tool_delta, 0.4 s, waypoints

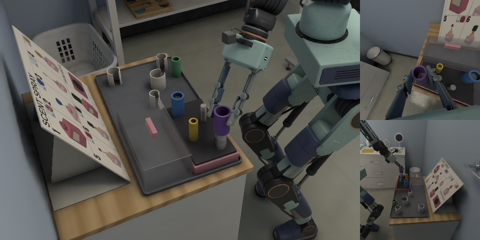R 84 652 697, -36 79 -50, -81 0 59, 40. Camera 803, -2 69 72, 100 3 0

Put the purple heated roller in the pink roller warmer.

R487500517500500500493
